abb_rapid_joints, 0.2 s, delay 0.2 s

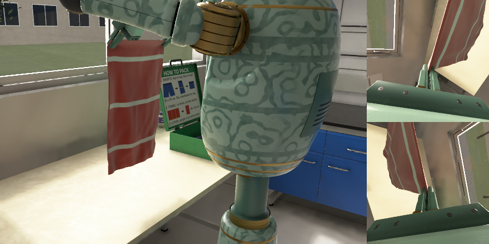R joints 85 55 -67 125 90 -87 -1, 481 -169 610, 67 31 -68, 71 0 70, 3. L joints 105 34 -89 120 95 -107 31, 482 104 614, 71 0 -71, -71 -1 -71, 3. Torso joints 612. Base. Camera -392 944 684, 55 -79 -27, -82 -58 3
T_ROB_R: MoveAbsJ [84.6,55.0,-67.1,125.0,89.8,-86.8,-1.4], vmax, fine, tool0;
T_ROB_R: g_MoveTo 2.8;
T_ROB_L: MoveAbsJ [105.4,33.6,-89.3,119.9,94.6,-107.3,31.0], vmax, fine, tool0;
T_ROB_L: g_MoveTo 2.9;
Set_torso [611.7];
Set_base [0.0,0.0,0.0];

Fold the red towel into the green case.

T_ROB_R: MoveAbsJ [84.5,55.2,-67.0,125.1,89.8,-86.6,-1.7], vmax, fine, tool0;
T_ROB_R: g_MoveTo 0.1;
T_ROB_L: MoveAbsJ [105.5,33.4,-89.3,119.9,94.7,-107.5,31.1], vmax, fine, tool0;
T_ROB_L: g_MoveTo 0.0;
Set_base [1.7,-89.9,0.0];
